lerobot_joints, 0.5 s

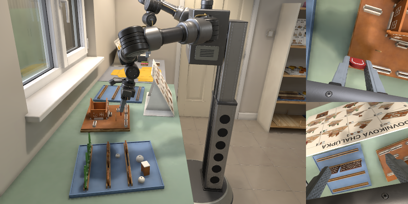R joints 114 16 -98 133 -74 16 -153, 372 -106 345, 0 0 -100, 0 100 0, 110. L joints 86 41 -115 118 -66 -31 -4, 467 288 129, 25 6 -97, 21 -98 0, 30. Torso joints 832. Base. Camera 226 1402 636, 6 -92 -38, -100 -8 3
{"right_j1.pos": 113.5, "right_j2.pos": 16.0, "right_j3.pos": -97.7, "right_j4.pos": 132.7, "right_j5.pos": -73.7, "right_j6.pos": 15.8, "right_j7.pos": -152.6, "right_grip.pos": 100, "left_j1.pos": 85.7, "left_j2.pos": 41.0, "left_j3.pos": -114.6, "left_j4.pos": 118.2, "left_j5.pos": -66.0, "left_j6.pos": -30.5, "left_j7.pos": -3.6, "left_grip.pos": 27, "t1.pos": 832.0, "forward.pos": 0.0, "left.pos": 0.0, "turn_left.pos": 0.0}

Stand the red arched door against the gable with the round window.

{"right_j1.pos": 113.6, "right_j2.pos": 16.0, "right_j3.pos": -97.7, "right_j4.pos": 132.7, "right_j5.pos": -73.7, "right_j6.pos": 16.0, "right_j7.pos": -152.6, "right_grip.pos": 100, "left_j1.pos": 82.8, "left_j2.pos": 21.9, "left_j3.pos": -112.2, "left_j4.pos": 105.3, "left_j5.pos": -68.6, "left_j6.pos": -27.8, "left_j7.pos": 3.3, "left_grip.pos": 0, "t1.pos": 831.1, "forward.pos": 0.0, "left.pos": 0.0, "turn_left.pos": 0.0}
